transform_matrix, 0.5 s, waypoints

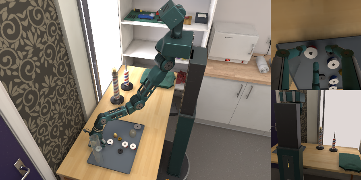R 466 334 46, -1 0 -100, -57 -82 0, 63, tips 0 -40 153, 34 20 153, -35 20 153. Base. Camera -56 1059 1271, 23 -73 -64, -96 -29 -1
matrix: 0.824 -0.567 -0.007 0.466 -0.567 -0.824 0.003 0.334 -0.007 0.001 -1.000 0.046; gripper: 0.063; thumb: 0.000 -0.040 0.153; index: 0.034 0.020 0.153; middle: -0.035 0.020 0.153
base: 0.000 0.000 0.000

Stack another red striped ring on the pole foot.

matrix: 0.824 -0.567 0.002 0.466 -0.567 -0.824 0.006 0.336 -0.002 -0.006 -1.000 0.027; thumb: 0.000 -0.039 0.153; index: 0.033 0.019 0.153; middle: -0.033 0.019 0.153
base: 0.000 0.000 -0.001
